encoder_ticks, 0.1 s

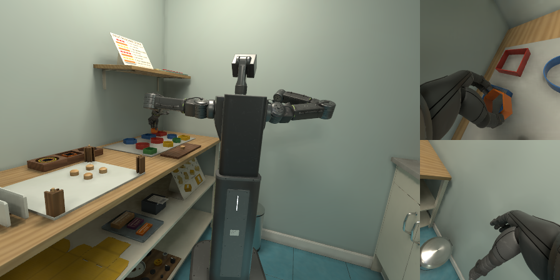R joints 143 84 -122 138 79 -78 54, 406 -288 226, 0 0 -100, 100 0 0, 81, tips 13 -10 103, 18 89 104, 3 90 105, -11 90 102, -24 88 86. L joints 108 78 -118 81 67 -51 49, 537 570 95, 1 1 -100, -82 -57 -1, 45, tips 13 -10 104, 19 -69 105, 5 -68 105, -8 -35 47, -18 -35 42. Torso joints 727. Base. Camera -1182 187 406, 98 -3 -22, -2 -100 6
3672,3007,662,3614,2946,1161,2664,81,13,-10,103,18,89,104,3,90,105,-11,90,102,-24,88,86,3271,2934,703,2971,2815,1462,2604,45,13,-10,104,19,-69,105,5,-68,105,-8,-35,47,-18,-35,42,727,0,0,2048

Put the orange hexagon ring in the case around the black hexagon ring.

3672,3006,662,3615,2946,1160,2666,81,13,-10,103,18,89,104,3,90,105,-11,90,102,-24,88,86,3271,2934,703,2968,2817,1463,2601,31,13,-25,102,19,-62,105,5,-61,103,-8,-35,47,-18,-35,42,727,0,0,2094
